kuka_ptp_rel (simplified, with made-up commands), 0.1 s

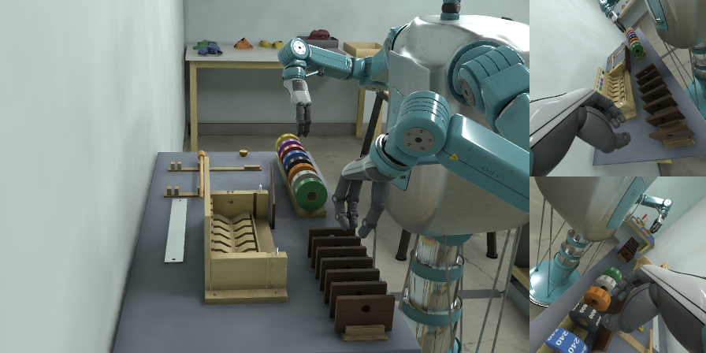R joints -8 65 18 120 105 -91 -65, 293 -343 174, 0 0 -100, -2 100 0, 39, tips 15 20 124, 24 74 125, 6 74 125. L joints -22 59 45 124 101 -88 -50, 306 390 215, 10 2 -99, -43 90 -3, 18, tips 16 -30 123, 23 -63 125, 6 -64 125. Torso joints 383. Base. Camera 531 1236 601, -8 -94 -34, -100 8 3

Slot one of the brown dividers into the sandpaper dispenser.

R: GRIP(40.4)
L: PTP_REL {A1 -0.38, A2 0.01, A3 -2.84, A4 -0.74, A5 -0.15, A6 0.45, A7 -4.51}
L: GRIP(24.3)
